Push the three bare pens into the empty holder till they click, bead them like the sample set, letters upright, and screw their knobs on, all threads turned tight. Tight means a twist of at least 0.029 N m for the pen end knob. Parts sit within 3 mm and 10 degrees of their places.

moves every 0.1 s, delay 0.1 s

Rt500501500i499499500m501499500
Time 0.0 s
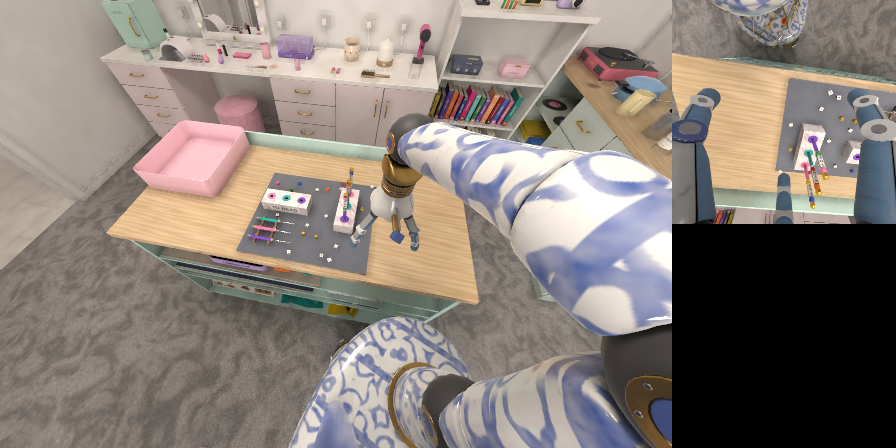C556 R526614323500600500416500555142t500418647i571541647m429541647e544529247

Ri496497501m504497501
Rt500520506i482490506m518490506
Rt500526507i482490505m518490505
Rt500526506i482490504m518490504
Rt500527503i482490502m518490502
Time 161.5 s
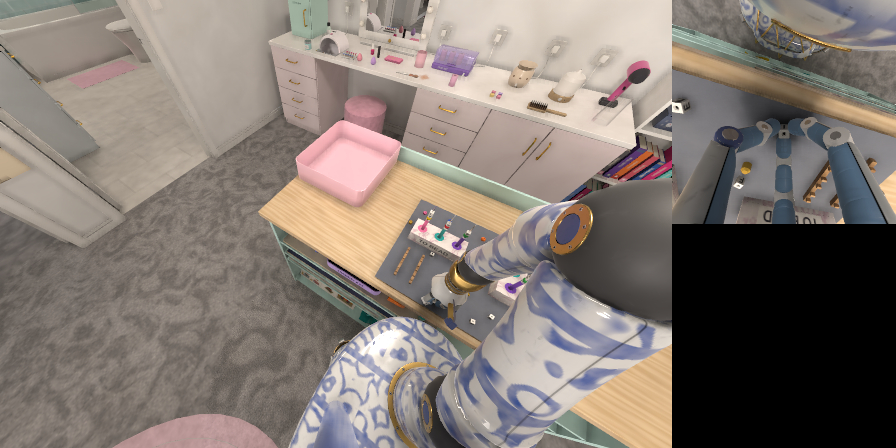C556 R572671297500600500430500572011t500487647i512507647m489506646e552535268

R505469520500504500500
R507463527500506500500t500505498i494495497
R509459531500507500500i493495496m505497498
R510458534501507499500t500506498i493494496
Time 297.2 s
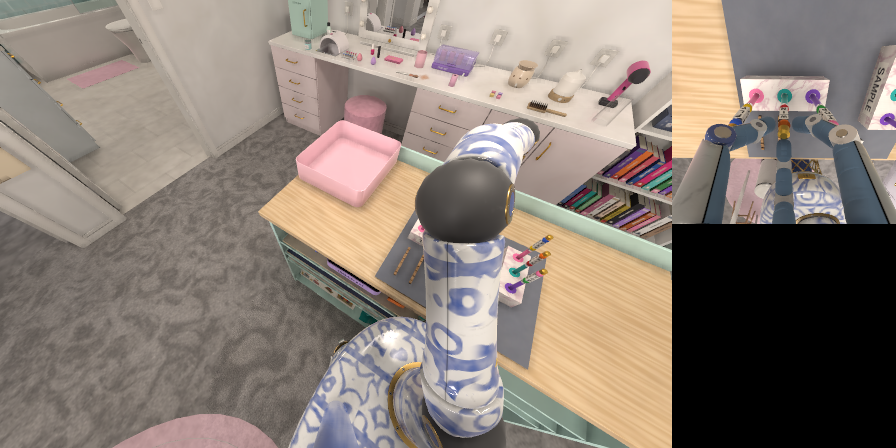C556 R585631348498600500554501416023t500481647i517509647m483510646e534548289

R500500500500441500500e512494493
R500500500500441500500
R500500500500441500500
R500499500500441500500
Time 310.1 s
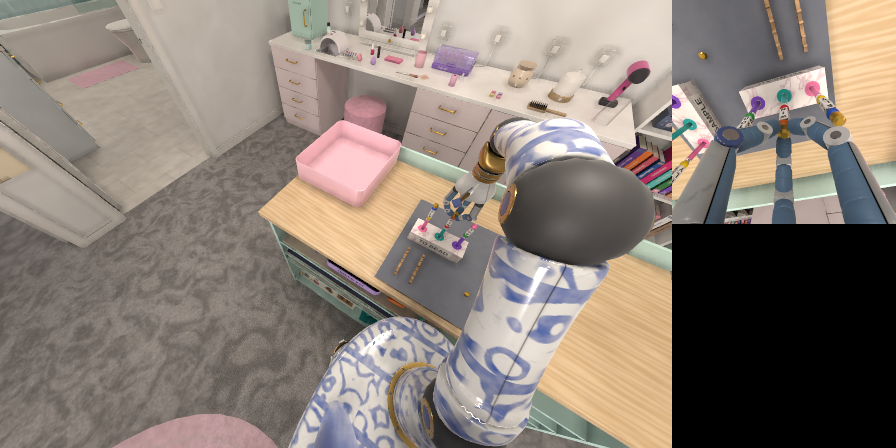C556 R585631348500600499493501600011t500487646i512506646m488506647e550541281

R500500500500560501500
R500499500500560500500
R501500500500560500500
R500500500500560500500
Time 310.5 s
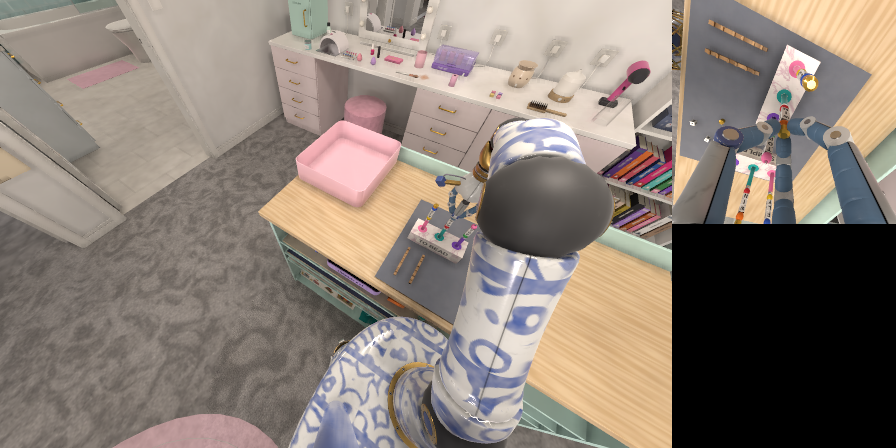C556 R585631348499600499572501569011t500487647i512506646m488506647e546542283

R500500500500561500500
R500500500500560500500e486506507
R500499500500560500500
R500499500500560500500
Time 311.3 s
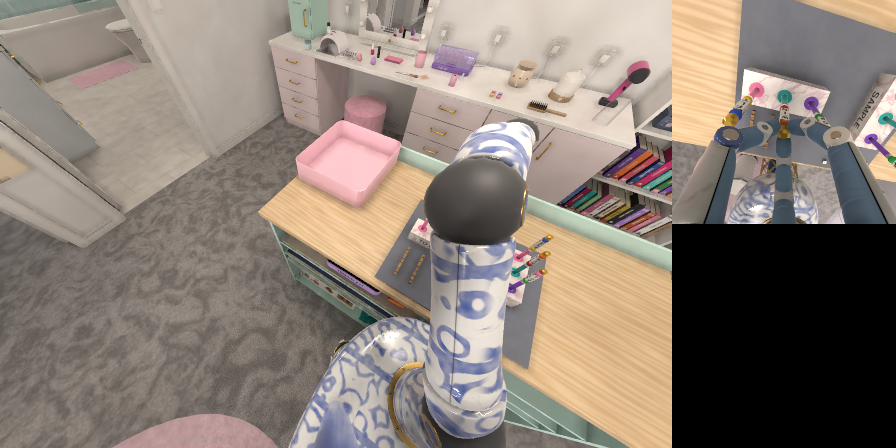C556 R585631348498600501555502417011t500487646i512506646m488506647e535547288

R500500499500560500500
R500500500500559500500
R500500500500560500500e484516512
R500500500500557500500
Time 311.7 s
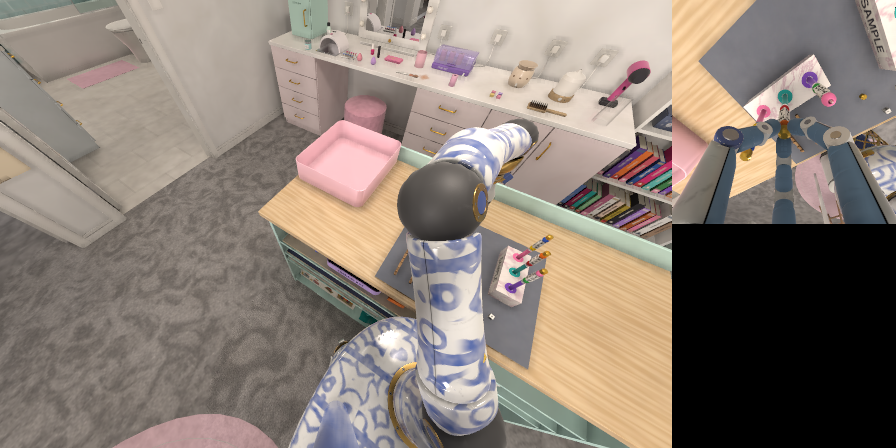C556 R585631348499600501482501402011t500487646i512506646m488506647e529551292

R500500500500536500500
hold
hold
hold
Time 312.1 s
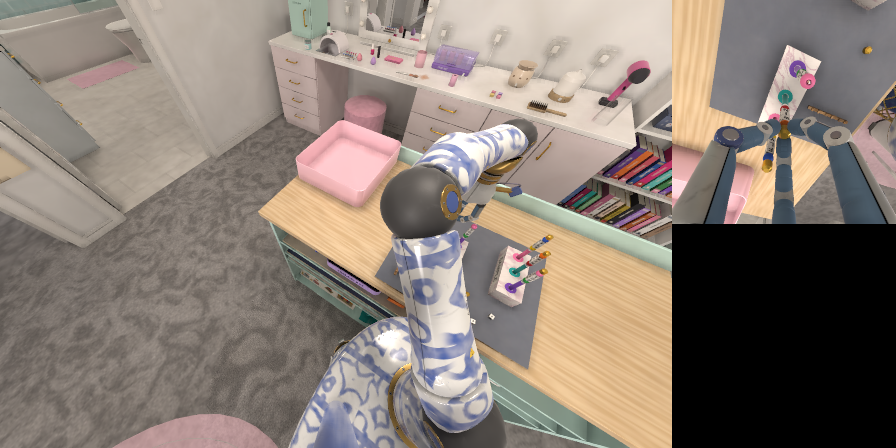C556 R585631348500600501434501425010t500487646i512506646m488507647e524556295

Rt500501499i498500499m502499499
Rt500499500i499500500m501500500
Ri501500500m499501500
Rt500498500i502501500m498501500
Rt500498500i502501500m498501500
Rt500497500i503502500m497501500
Rt500496500i503502500m496502500
hold
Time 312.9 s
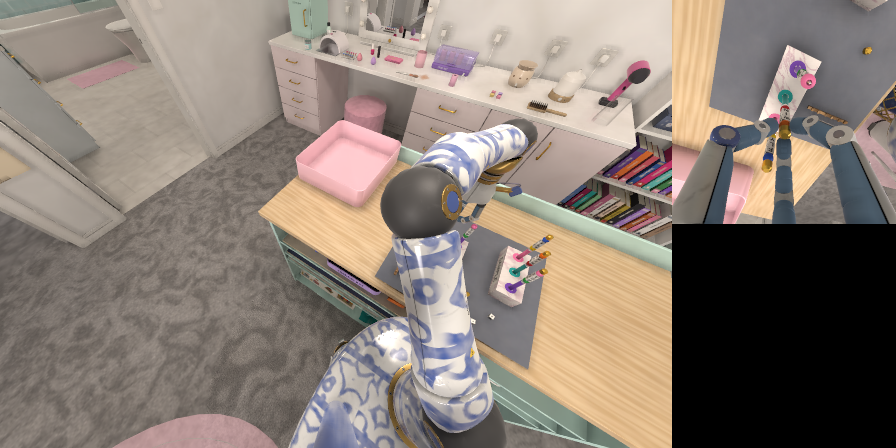C556 R585631348500600501434501425017t500484646i515508646m486508647e524556295

hold
Rt500499500
R500499500500487500500
R500499500500464500500
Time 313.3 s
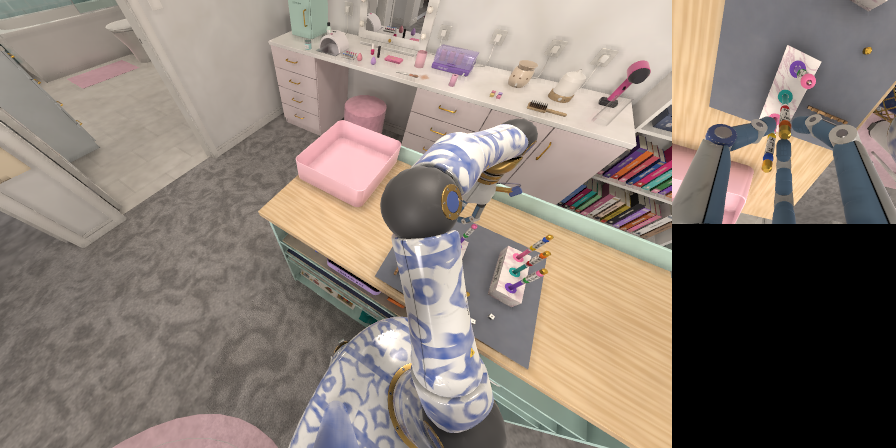C556 R585631348500600501436501423022t500481646i516509646m483509647e525556295

R500500499500447500500
R500500499500441500500e514487491
R500499500500440500500
R500499500500440500500
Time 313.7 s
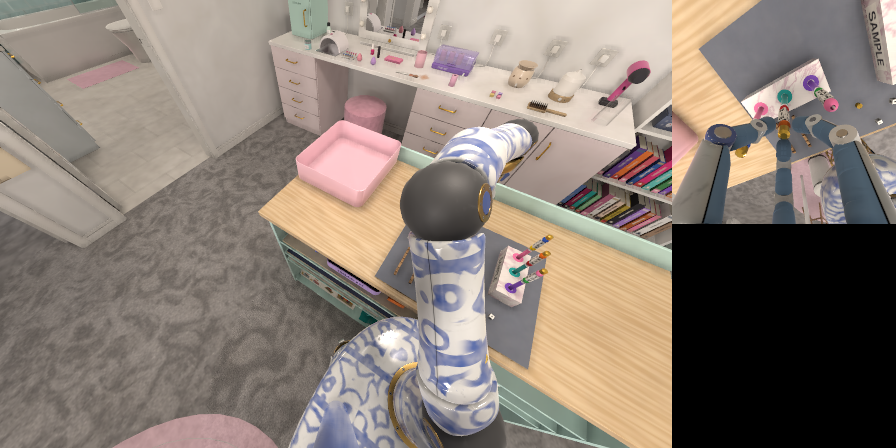C556 R585631348499600501505501400023t500481646i517509646m483510647e529551292

R500499500500440500500
R500499500501440500500
R500500500500440500500e513492493
R501500500500440500500
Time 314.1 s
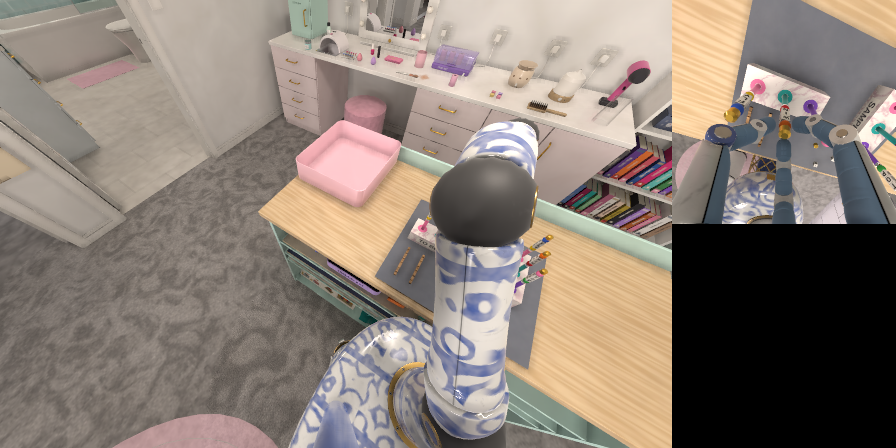C556 R585631348498600501580502440023t500481646i517509646m483510647e536546287

R501500500500440500500
R500499500500439500500
R500499500500439500500
R500500500500440500500e510497495
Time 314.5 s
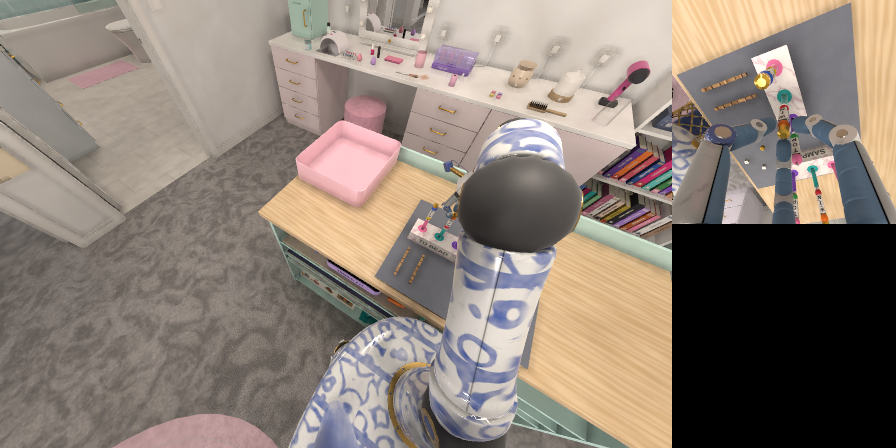C556 R585631348498600500597502524023t500481646i517509646m483510647e542544285

R500500500500441500500
R500500500500440500500
R500499500500440500500
R500500500500440500500
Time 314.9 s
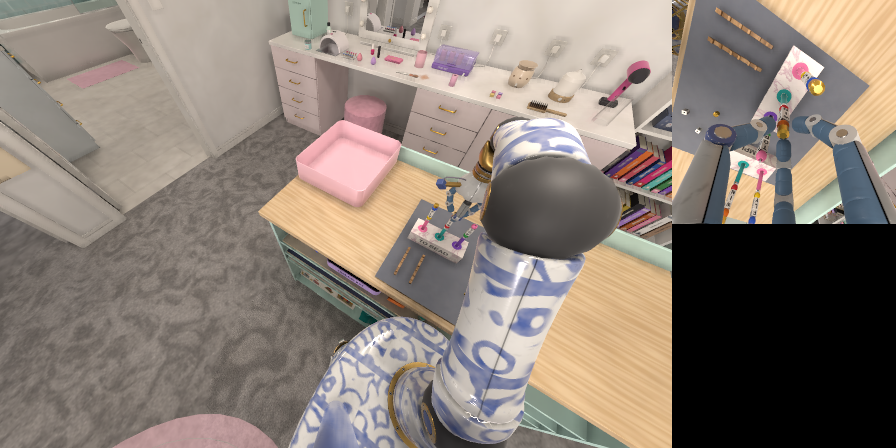C556 R585631348499600499545501589023t500481646i517509646m483510647e547542283

R500500500500439500500
R500499500500439500500e507497496
R500499499500440500500
R500500500500440500500
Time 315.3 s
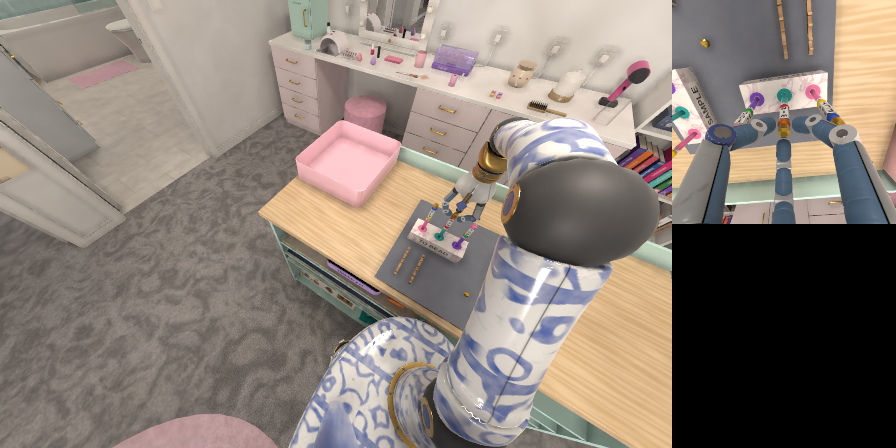C556 R585631348500600500459500591023t500481646i517509646m483510647e551541280

R501500500500440500500
R500500500500440500500
R499500500500440500500
R500500500500440500500
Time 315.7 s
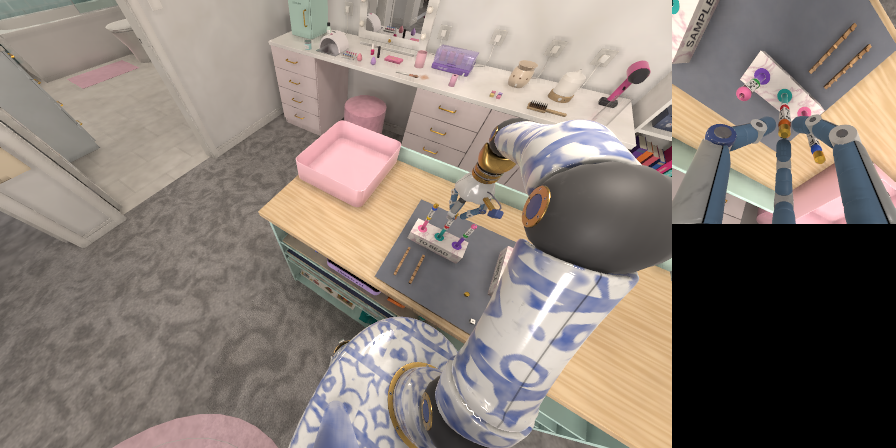C556 R585631348500600500404500528023t500481646i517509646m483510647e555540278

R500500500500439500500e506499496
R500499499501439500500
R500499499501454500500
R501500500500477500500
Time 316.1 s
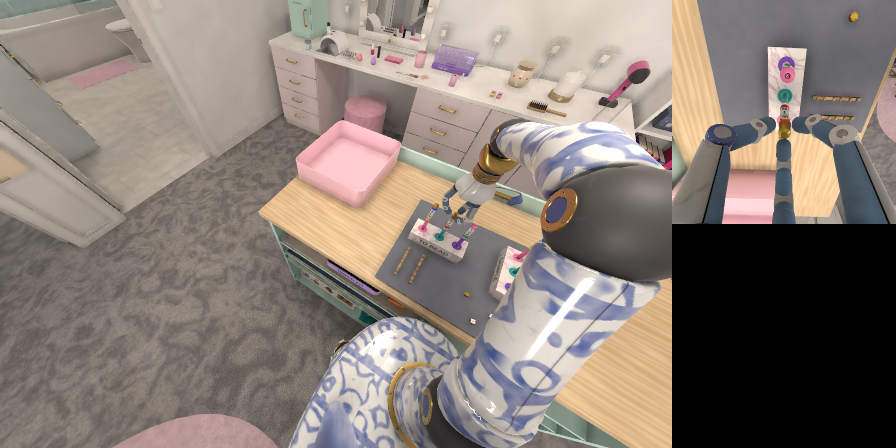C556 R585631348500600501416500445023t500481646i517509646m483510647e558539276

hold
hold
R500499499
Rt500505500i496498500m505497499
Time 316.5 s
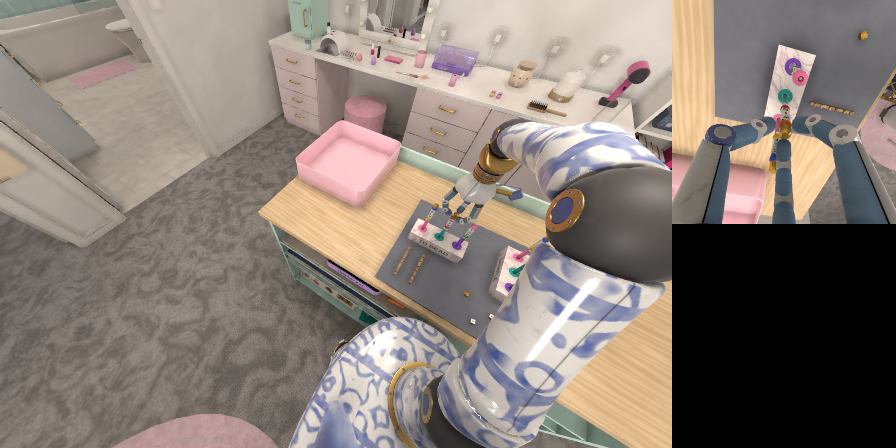C556 R585631348499600501423500436023t500481646i517509646m483510647e559539276

hold
R500500500i496498500m505497500
Rt500505500i496498500m504498500
Ri496498500m504498500
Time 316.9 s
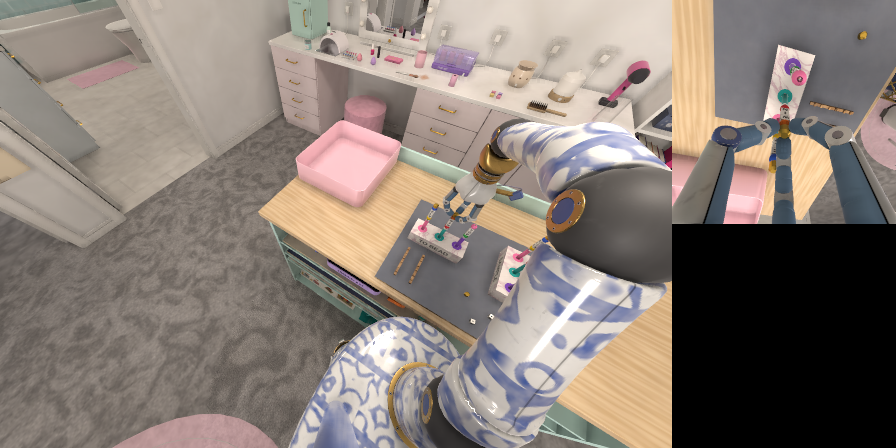C556 R585631348499600501423500436013t500486646i513507647m487507647e559539276

Rt500502500i499500500m501500500
Rt500502499i496498498m504498498
Rt500502498
R500500500500512500500
R500500500500535500500
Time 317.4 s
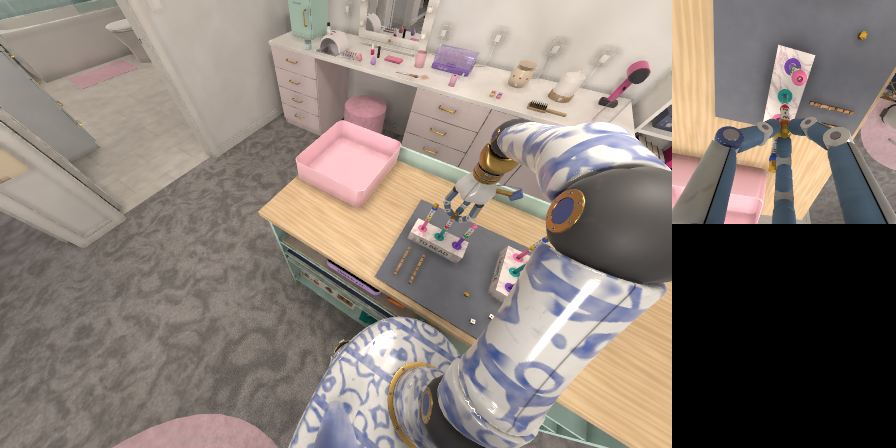C556 R585631348499600501422500437011t500487647i512507647m488507647e559539276

R500500500500551500500
R500500500500558500500
R500500500500558500500
R500500500500558500500e489502506
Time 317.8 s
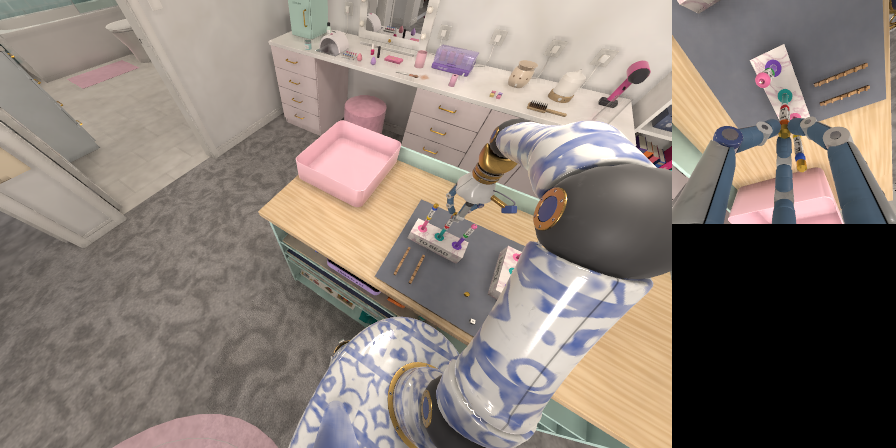C556 R585631348500600501400500505011t500487646i512507647m489507647e557539277

R500500500500558500500
R500500500500558500500
R500499500500558501500
R500499500500557501500
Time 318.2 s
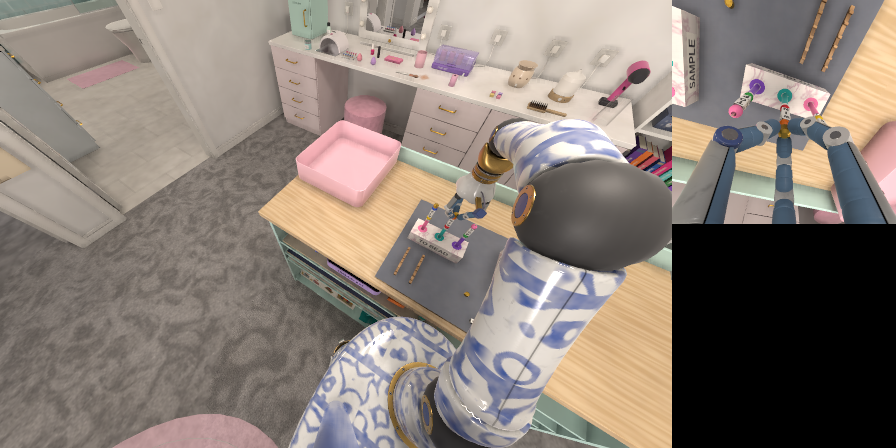C556 R585631348500600500438500578011t500487646i512507647m489507647e553540279

R500500500500558500500
R500500500499558500500e488504507
R500500500499558500500
R500500501500558500500i496499498m502497498
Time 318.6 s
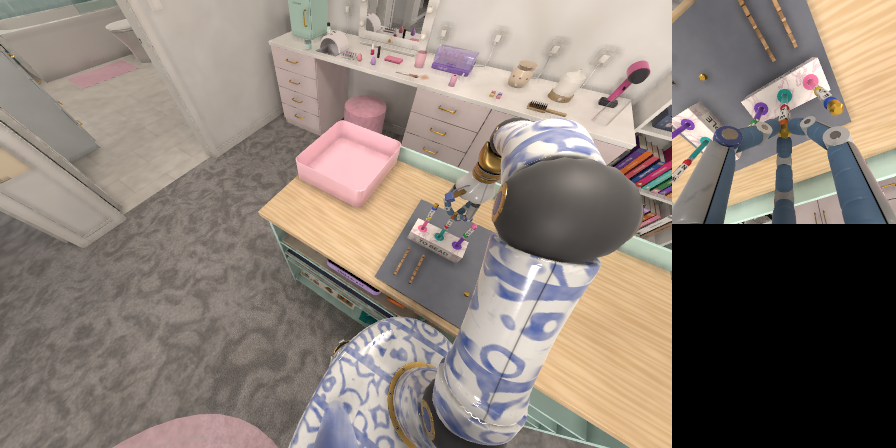C556 R585631348500600499507501600011t500487646i512506647m489507647e549541281

R500500500500558500500
R500500500500558500500
R500499500500558500500
R500499500500558500500e487504506
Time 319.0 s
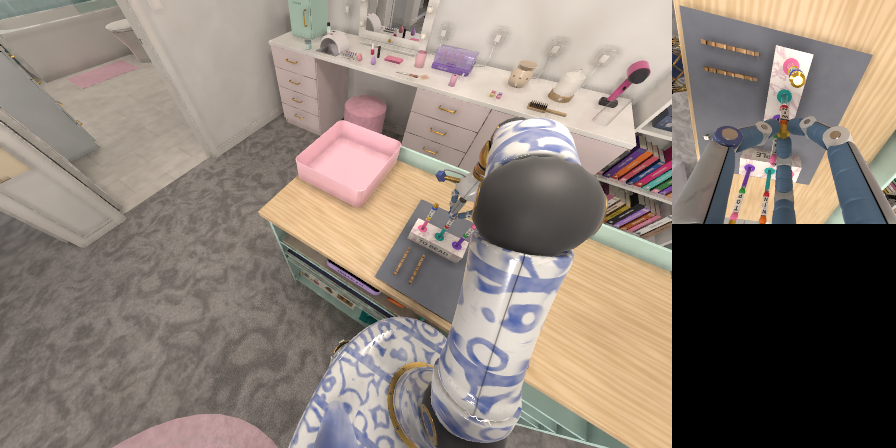C556 R585631348499600499585502553011t500486646i512506646m489507646e545543284

R500500500500559500500
R500500500500558500500
R500500499500558500500
R500500500500558500500i497501499m503496499e485508507
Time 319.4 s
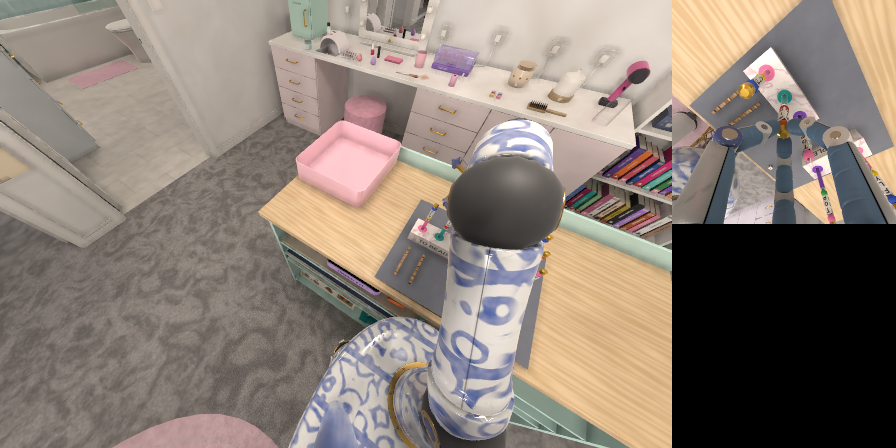C556 R585631348498600500596502471011t500486646i512506646m488507646e540545286

R500500500500545500500
R500500500500523500500
hold
hold
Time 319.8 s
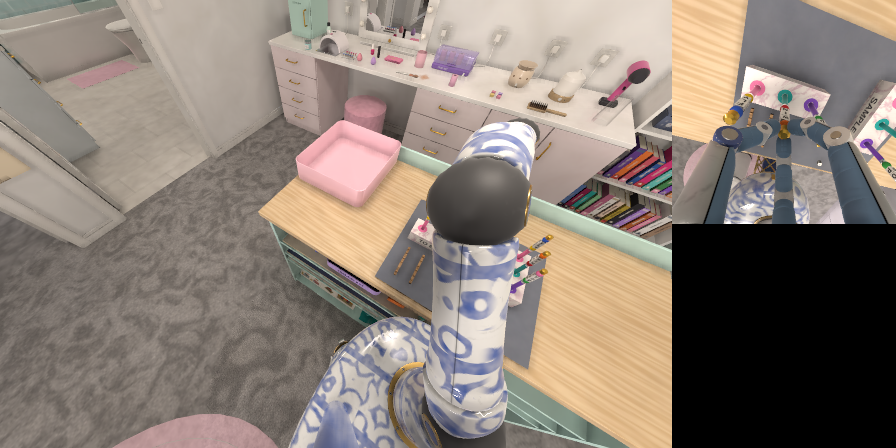C556 R585631348498600501569502428011t500487646i512507646m488506647e536547288

hold
R500500500500520500500t500505498i493498497m507494496
R500500500500541500500t500507497i490497495m509493494
R500500500500550500500i490496495
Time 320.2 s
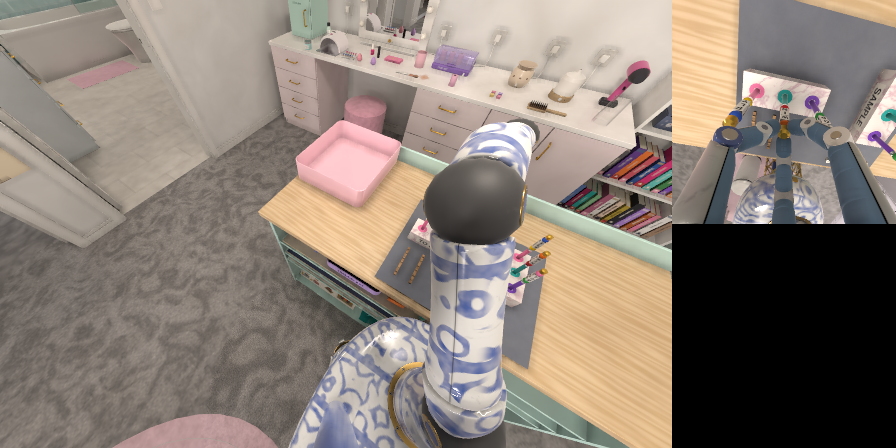C556 R585631348498600501554502416010t500487646i511506646m489506647e535547289

R500499500500551500500m509493494e485511509
R500499500500551500500
R500499500500552500500i491497496
R500499500500551500500
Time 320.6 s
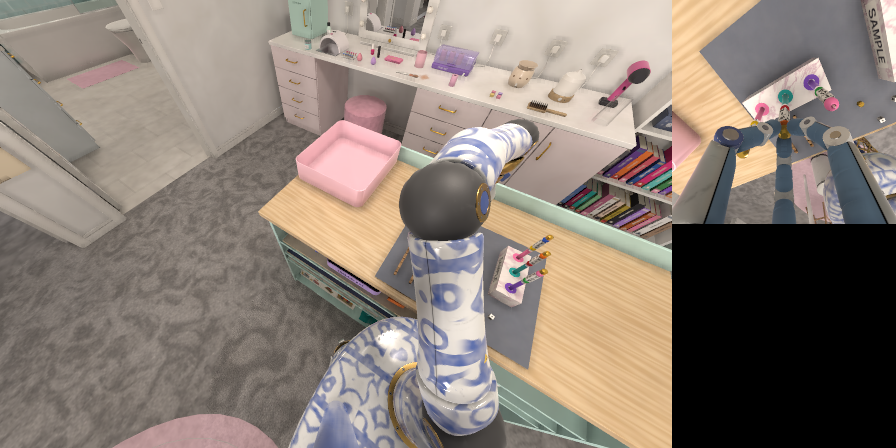C556 R585631348499600502483501401009t500488646i512505646m489507646e529551292

R499500500500547500500i490498496m508491495
R500499500500531500500
R500499500
Ri489499495m506490495
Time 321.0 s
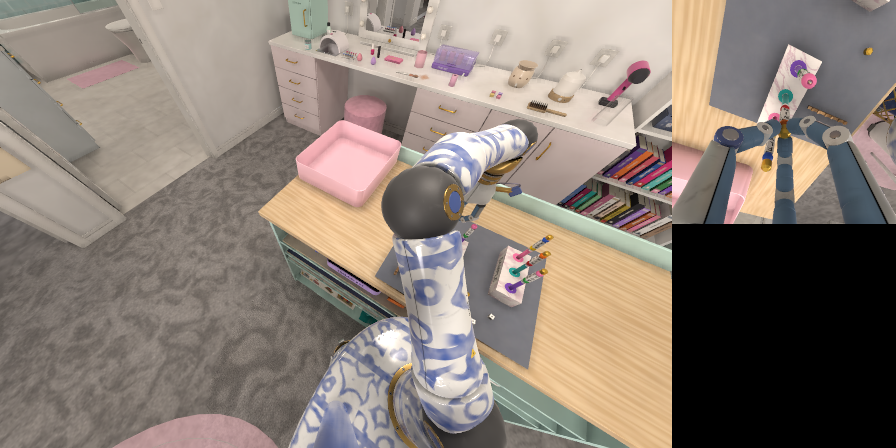C556 R585631348500600502435501424009t500488646i512505646m490507646e525555295

hold
Rt500505498i492499497m505493496
Rt500502499i497500499m502498499
Rt500499500i501500500m500501500
Rt500499500i501501500m499501500
Rt500498500i501501500m498500500
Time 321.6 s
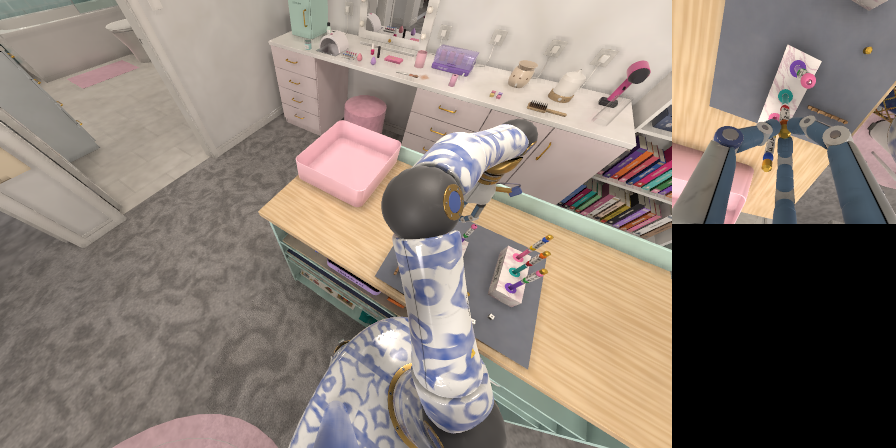C556 R585631348500600502435501424011t500487646i513505647m489508647e525555295

Rt500497500i502502500m498500500
Rt500494500i505504500m494503500
Rt500493500i506505500m493503500
Ri504504500
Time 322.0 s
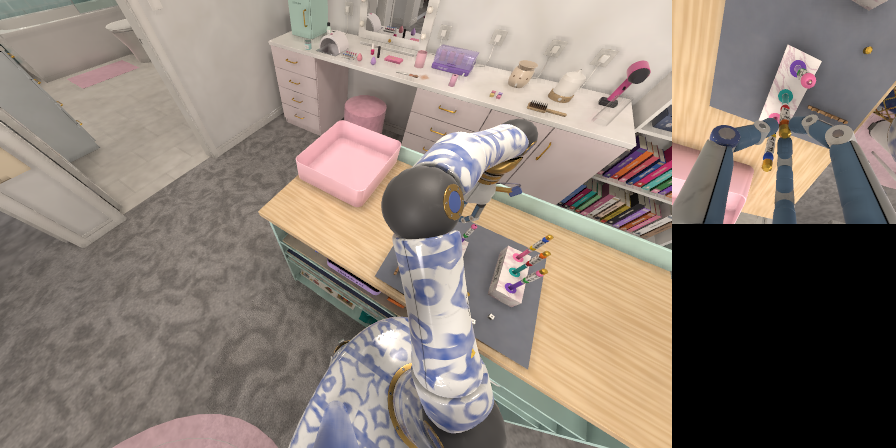C556 R585631348500600502434501424015t500484646i515506647m488508647e525555295

Rt500497500
hold
R500496499
R500491498500499500500
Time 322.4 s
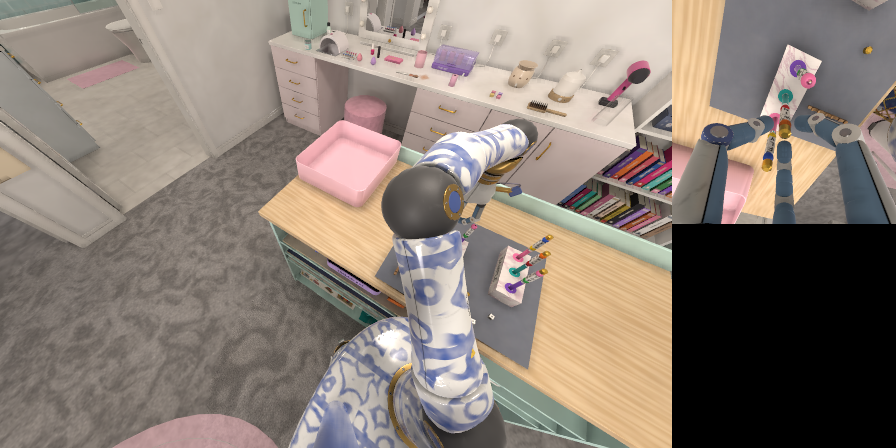C556 R585631348500600502434501424028t500478646i519511647m481511647e525555295

R502487494500494500500
R504486489500487500500
R506489481499479500500
R507492475499472500500e505483482
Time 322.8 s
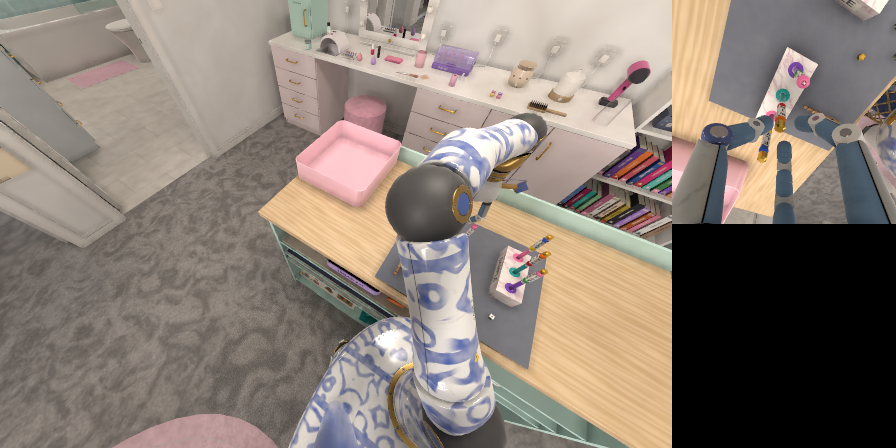C556 R586627346500600502442501419028t500478646i519511647m481511647e526552292

R508496471500467500500
R509500468500463499500
R509505467499461499500
R509509470499461499500
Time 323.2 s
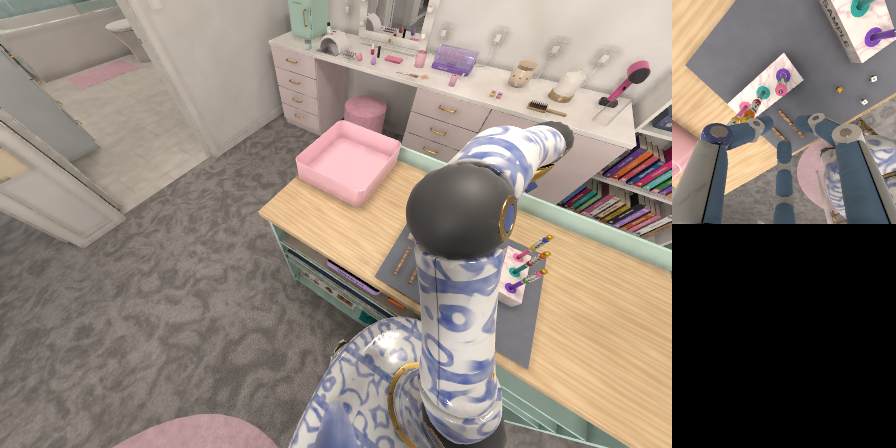C556 R589625334500600502484502401028t500478646i519511647m481511647e529544282

R508515473499461500500
R507519476499461500500
R506524479499461499500
R506527481500462499500
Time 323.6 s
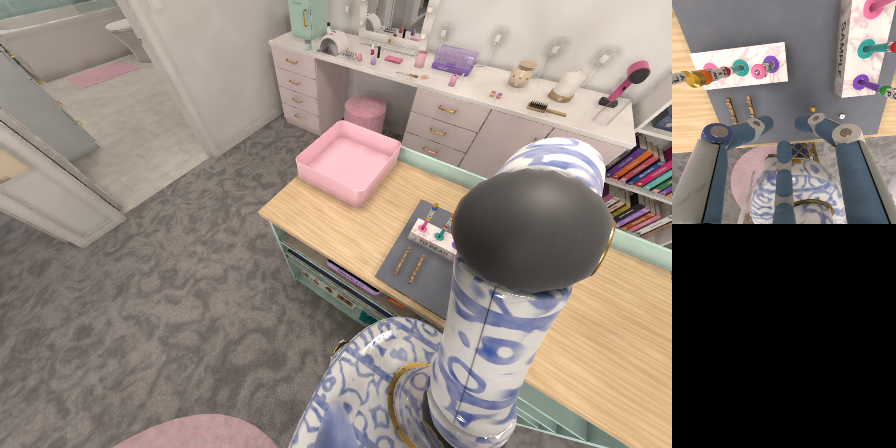C556 R593631322499600501540501409028t500478646i519511647m481511647e536537273

R505529481500461500500
R506529481500461500500
R505529482500461500500
R505529482500461499500
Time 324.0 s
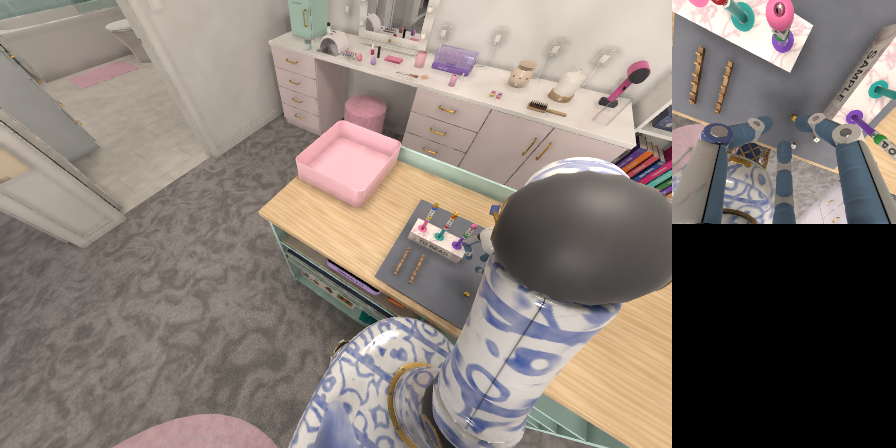C556 R595641315499600501579501439028t500478646i519511647m481511647e543536271

R505528482499461499500e513503506
R506528482499461500500e514504508
R505525484500466500500e515504507
R504521486500471500500
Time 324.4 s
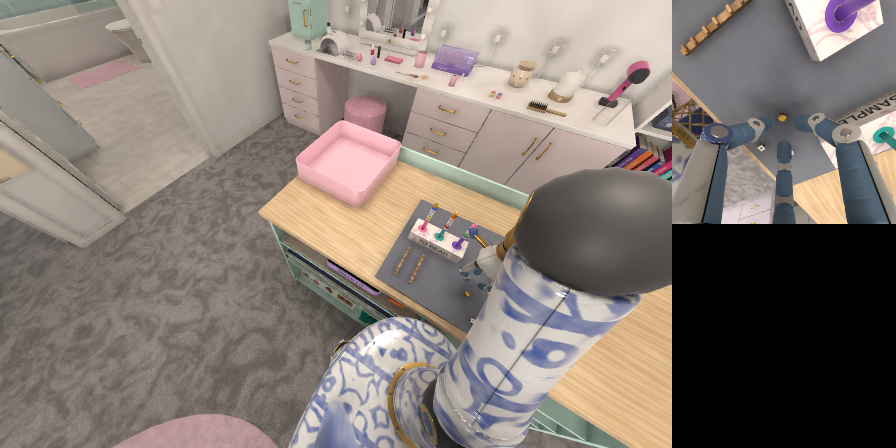C556 R598655307500600500600500498028t500478646i519511647m481511647e549537273

R502515490500479500500
R502510494500487500500
R501505497500494500500
hold
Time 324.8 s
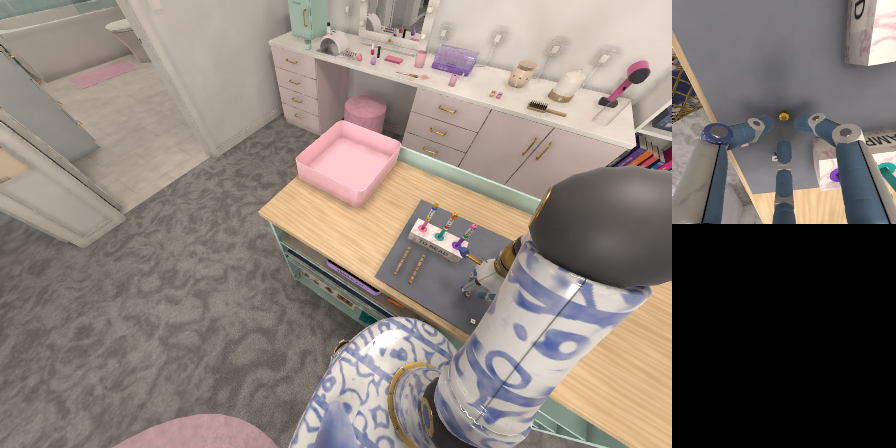C556 R599663302500600500596500529028t500478646i519511647m481511647e554538275

hold
R500499500500500500500
R500500500
R500503500
R500507500
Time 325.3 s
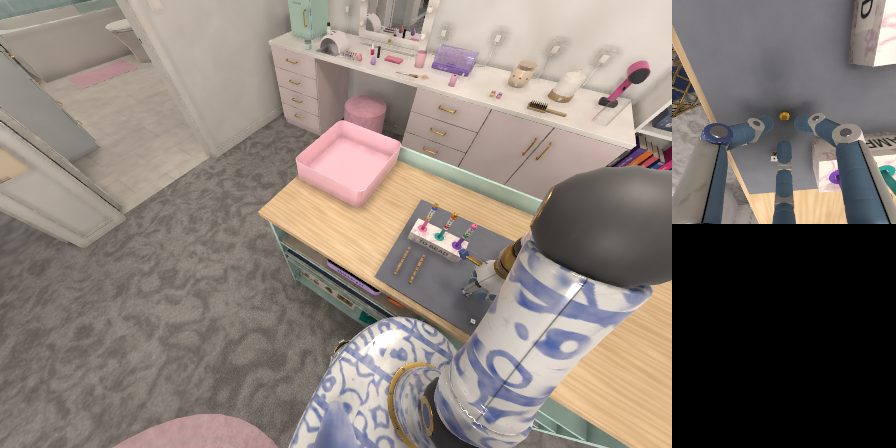C556 R599663302500600500595500531028t500478646i519511647m481511647e554538275

R501511500
R501515500
R501515500
R500513500
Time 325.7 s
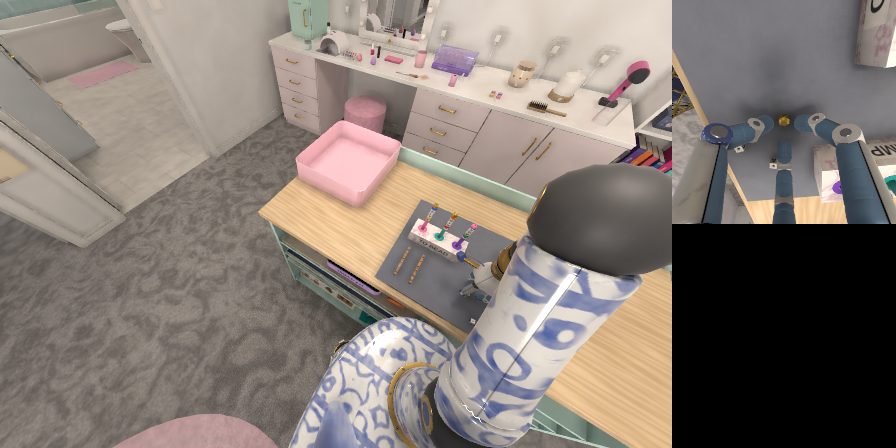C556 R599667302500600500595500531028t500478646i519511647m481511647e556540278

R500508500
R500505500
hold
hold
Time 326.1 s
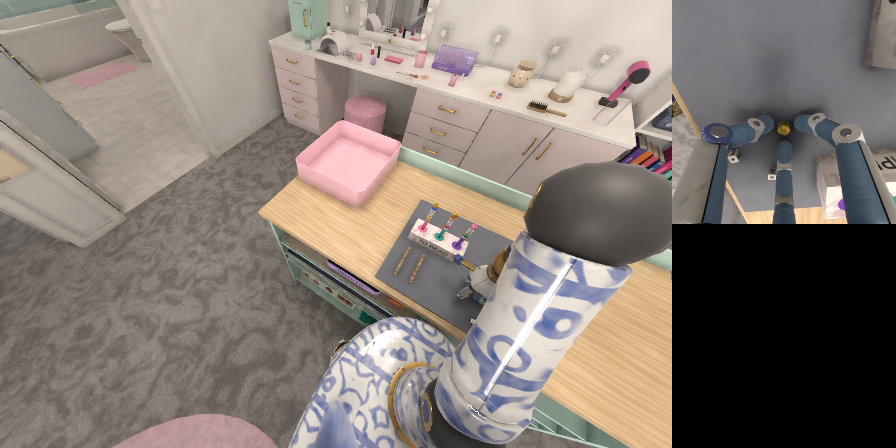C556 R599672302500600500595500531028t500478646i519511647m481511647e558542281

hold
Rt500504500i496498500m505497499
hold
Rt500504500i496498500m505497500
Rt500504500i496498500m504497500
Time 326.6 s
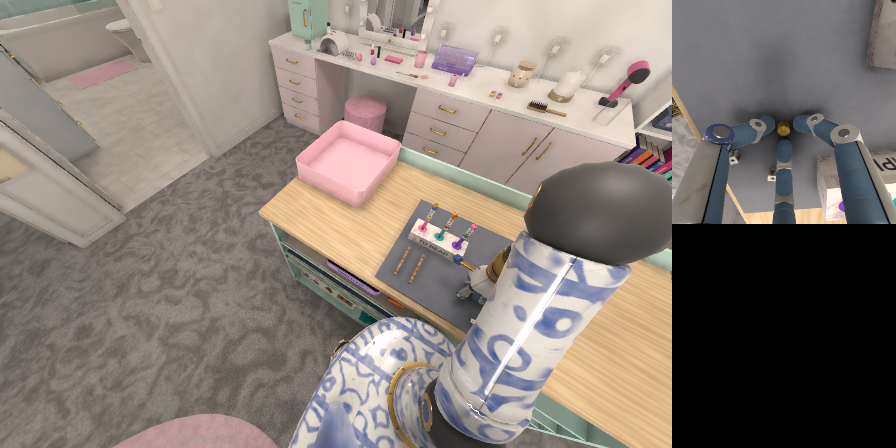C556 R599672302500600500595500531023t500481646i517510647m484510646e558542281

Rt500504500i496498500m504498500
Rt500504500i496498500m504497500
Rt500504500i495497500m504497500
Rt500504500i495497500m504497500
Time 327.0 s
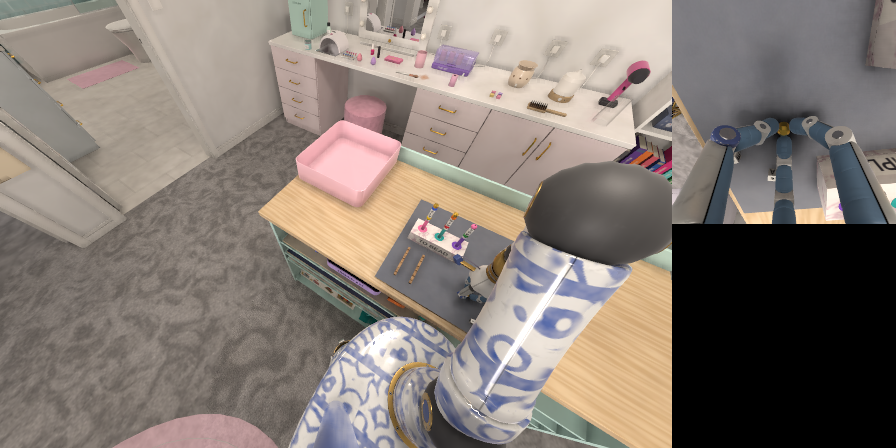C556 R599672302500600500595500531013t500485646i513508647m488507647e558542281

Rt500501500i498499499m502499499
Rt500500499
R500501500
R500503500i499499499
R500503500
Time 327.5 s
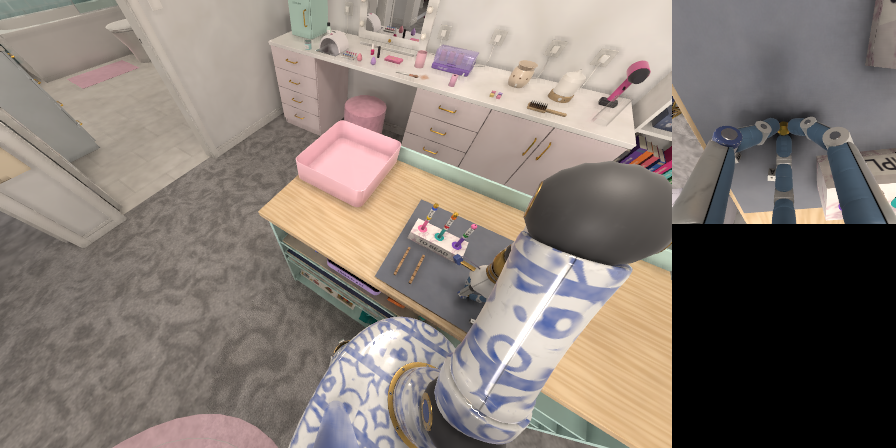C556 R599672302500600500595500531011t500485647i512507647m489506647e558542281

Rm501500499
hold
hold
R500497500500499500500t500504498i497498498m504497498
R500492501500497500500i496497498
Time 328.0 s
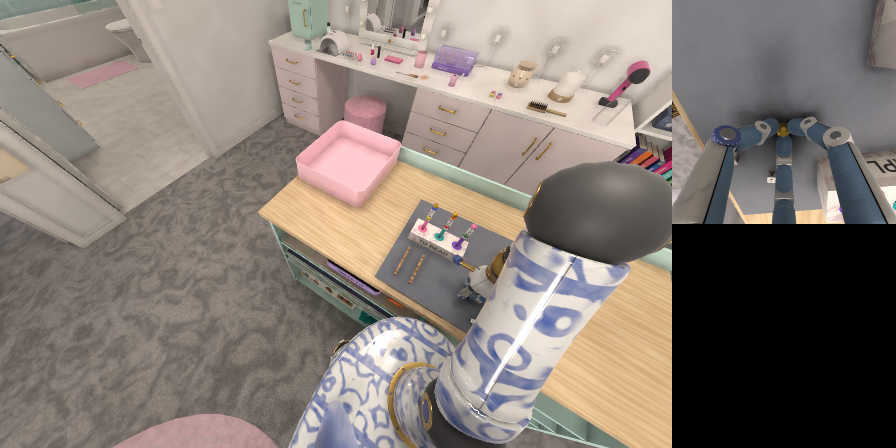C556 R599672302500600500595500531012t500485646i512507647m489507646e558542282

R500484505500492500500i497498498
R500477510500485500500t500503499
R499469516500476500500
R499463520500469500500
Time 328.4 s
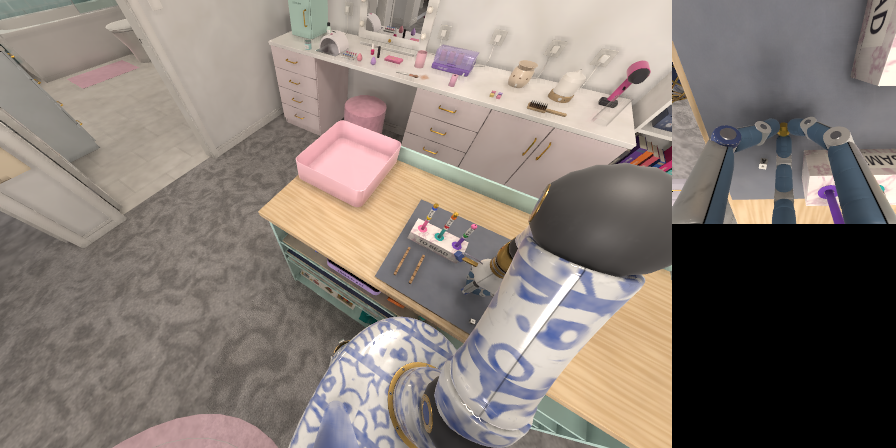C556 R599665305500600500589500546011t500486646i512507646m490506646e556540278

R499461523499464500500
R500460525499461500500
R499460526500460500500i496497498
R499460526500459500500
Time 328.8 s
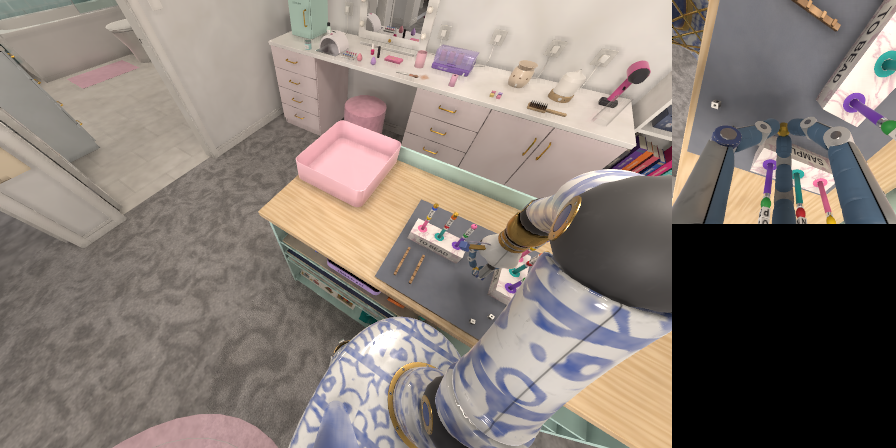C556 R599648315500600500553500585011t500486646i512507646m490506646e554535270

R499460526499459500500
R500461527499460500500
R499466528500461501500
R499471530500461501500
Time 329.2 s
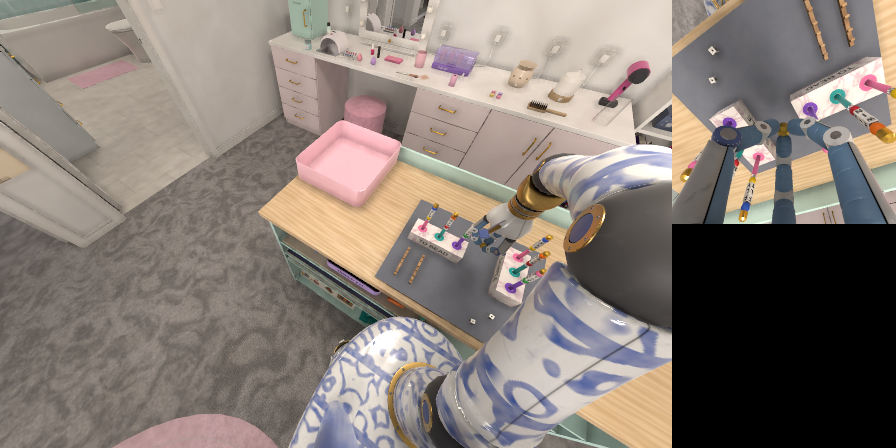C556 R598631326500600500496500600010t500486646i512506646m490506646e554534267

R499481530500466500500e502507516
R500490527500471500500
R499498520500480500500
R500502513500488500500
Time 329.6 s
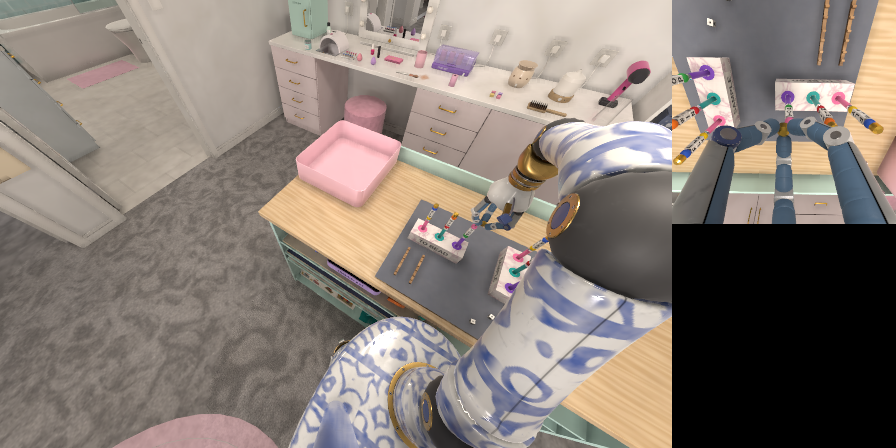C556 R598624337500600500452500587010t500486646i512506646m490506646e555536272

R500504506
R500503502501499500500
hold
hold
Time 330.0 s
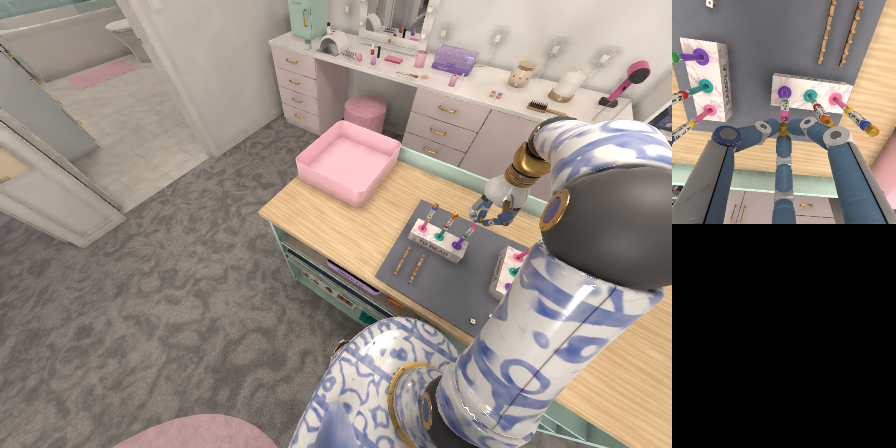C556 R598625340500600500446500584010t500486646i512506646m490506646e556538275

R500502500
R500504500
R499506499
R499507499
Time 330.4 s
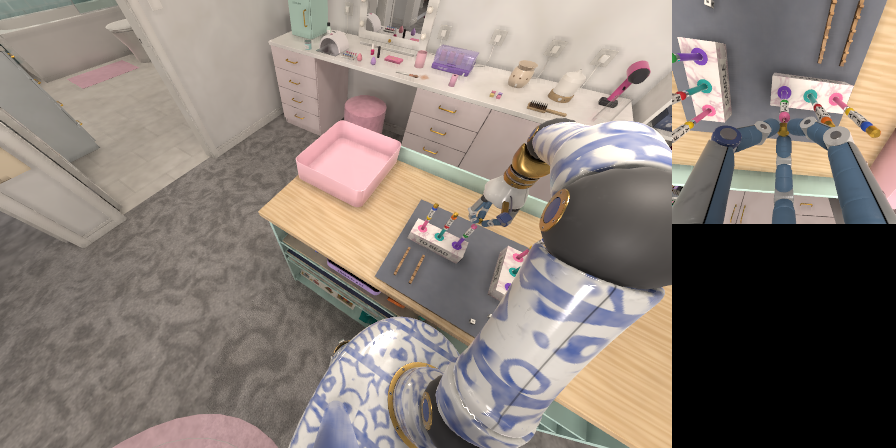C556 R598627340500600500446500584010t500486646i512506646m490506646e556538275

R499507500t500504498m503497498
R500506500
R500505500
R500504500
